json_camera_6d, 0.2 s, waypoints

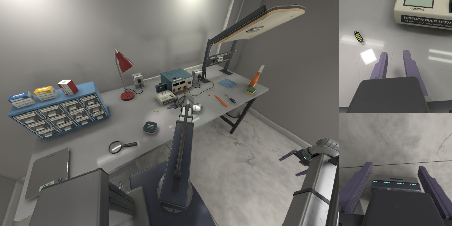R 717 319 673, 0 71 71, 36 66 -66, 80. L 3 -48 941, -51 15 85, 69 -51 51, 26. Camera 1529, 0 -71 -71
{"right": {"position": [0.717, 0.319, 0.673], "rotation": [0.934, -0.253, 0.253, 0.358, 0.661, -0.659], "gripper": 0.080}, "left": {"position": [0.003, -0.048, 0.941], "rotation": [-0.512, -0.845, -0.155, 0.693, -0.513, 0.506], "gripper": 0.026}}

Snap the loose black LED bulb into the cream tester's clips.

{"right": {"position": [0.717, 0.319, 0.674], "rotation": [0.934, -0.253, 0.253, 0.358, 0.662, -0.659], "gripper": 0.080}, "left": {"position": [-0.067, -0.041, 0.934], "rotation": [-0.652, -0.706, -0.278, 0.428, -0.645, 0.634], "gripper": 0.026}}
